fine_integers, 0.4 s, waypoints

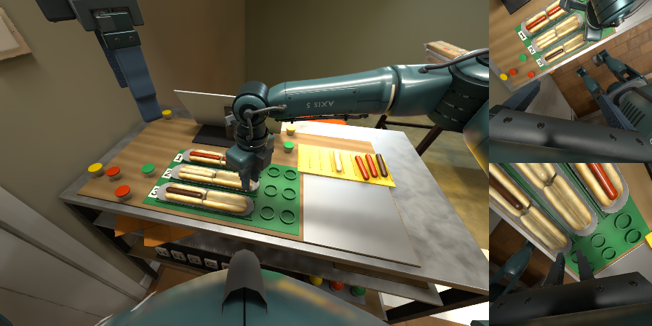R 424 -14 112, 0 0 -100, 74 -67 0, 23. L 351 140 374, 0 -1 -100, -80 -60 1, 110. Base. Head 0 44. Camera 111 0 477, 72 0 -70, 0 -100 0
42425,-1438,11176,28714,12674,-26,2288,35052,13990,37380,27988,-14021,88,11000,0,0,0,2,7693

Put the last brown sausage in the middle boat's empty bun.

47271,-16738,11088,30552,7134,-104,2288,35053,14015,37355,27993,-14023,83,11000,-2,13,1,-19,7692
